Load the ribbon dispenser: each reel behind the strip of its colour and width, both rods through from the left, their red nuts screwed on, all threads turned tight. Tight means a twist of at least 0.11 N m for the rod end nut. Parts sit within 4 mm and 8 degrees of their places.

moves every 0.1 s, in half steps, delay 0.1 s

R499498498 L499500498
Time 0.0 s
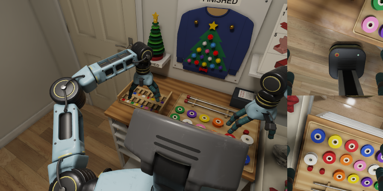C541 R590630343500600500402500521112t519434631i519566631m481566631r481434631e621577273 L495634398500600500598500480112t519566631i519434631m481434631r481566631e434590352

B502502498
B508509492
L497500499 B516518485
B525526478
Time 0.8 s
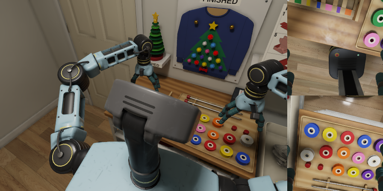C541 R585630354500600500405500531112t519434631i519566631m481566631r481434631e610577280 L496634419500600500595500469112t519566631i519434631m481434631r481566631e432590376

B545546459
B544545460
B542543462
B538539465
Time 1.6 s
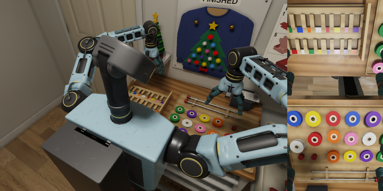C541 R578630376500600500414500550112t519434631i519566631m481566631r481434631e587578298 L506634458500600500586500450112t519566631i519434631m481434631r481566631e434590432

hold
hold
hold
hold
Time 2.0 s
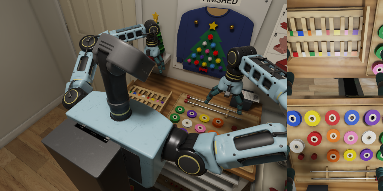C541 R579630376500600500414500551112t519434631i519566631m481566631r481434631e585578300 L507633459500600500586500449112t519566631i519434631m481434631r481566631e435590436

hold
hold
hold
hold
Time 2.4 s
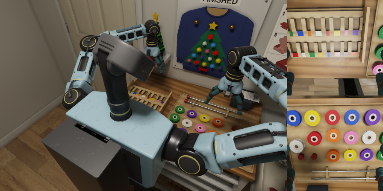C541 R579630377500600500414500551112t519434631i519566631m481566631r481434631e585577300 L507634460500600500586500449112t519566631i519434631m481434631r481566631e435590436

hold
hold
hold
R497502500 L497502500
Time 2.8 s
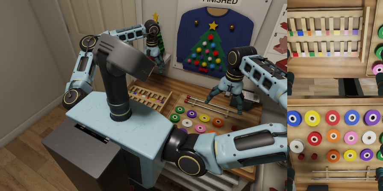C541 R579630376500600500414500551112t519434631i519566631m481566631r481434631e585577300 L507634459500600500586500449112t519566631i519434631m481434631r481566631e435590436

R497514497e500514503 L497514497e503516500
R497530497e500530503 L497530497e503532500
R499542499e500544503 L499542499e503546500
R499540499e500544503 L499542499e503546500
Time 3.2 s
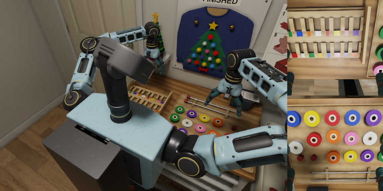C541 R579633376500600500414500551112t519434631i519566631m481566631r481434631e585579300 L507637459500600500586500449112t519566631i519434631m481434631r481566631e435592436

R499528499e500532503 L499530499e503532500
hold
hold
hold
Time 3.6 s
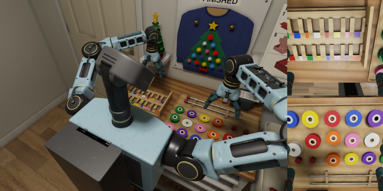C541 R579638376500600500414500551112t519434631i519566631m481566631r481434631e585586300 L507642459500600500586500449112t519566631i519434631m481434631r481566631e435598436

hold
L497500500
hold
E503501
E519509
E542519
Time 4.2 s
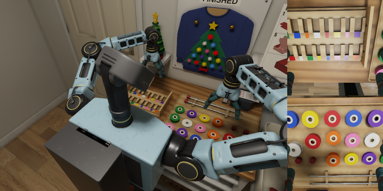C541 R579638376500600500414500551112t519434631i519566631m481566631r481434631e585586300 L507642460500600500586500449112t519566631i519434631m481434631r481566631e435598436

E557525
R497500500 E551522
hold
hold
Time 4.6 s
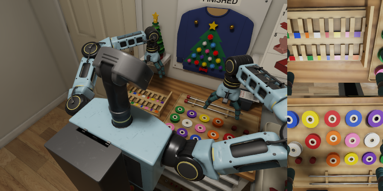C541 R579638376500600500414500551112t519434631i519566631m481566631r481434631e585586300 L507642460500600500586500449112t519566631i519434631m481434631r481566631e435598436

hold
hold
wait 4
R502502503504502500500
R506508510511504498500
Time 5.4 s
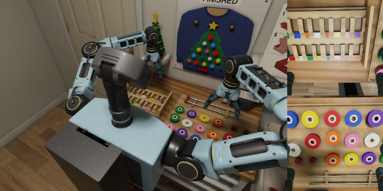C541 R579638376500600500414500551112t519434631i519566631m481566631r481434631e585586300 L507642460500600500586500449112t519566631i519434631m481434631r481566631e435598436

R514514520517508497500
R520522530526510496500e505512485
R526526540536512497500e506518478
R529528553546512496500e507524473
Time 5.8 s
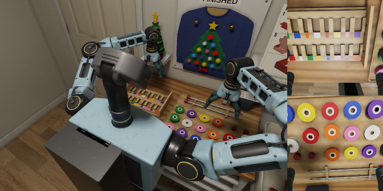C541 R581640380501600508416496554112t519434631i519566631m481566631r481434631e586587299 L507642460500600500586500449112t519566631i519434631m481434631r481566631e435598436

R530526562555514498500e510532471
R526524568562512498500e513540467
R517516576571510502500e515548466
R503506580580504506500e514554461
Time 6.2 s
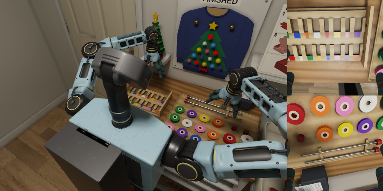C541 R586645390504593536420481557112t519434631i519566631m481566631r481434631e588592294 L507642460500600500586500449112t519566631i519434631m481434631r481566631e435598436

R483490580586498512500e514562461
R459476576592492518500e515570466
R445456568597484519500e516580467
R447426552604474506500e513588467
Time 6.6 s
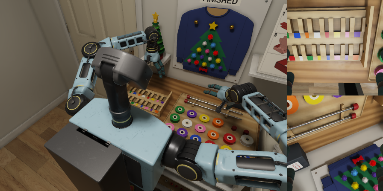C541 R585645405500567574423453542112t519434631i519566631m481566631r481434631e590601288 L507642459500600500586500449112t519566631i519434631m481434631r481566631e435598436

R451396531607464485500e509592469
R437380507608456466500e507594480
R403384486605446454500e509592495
R359404463598432446500e511594510 Le503504501
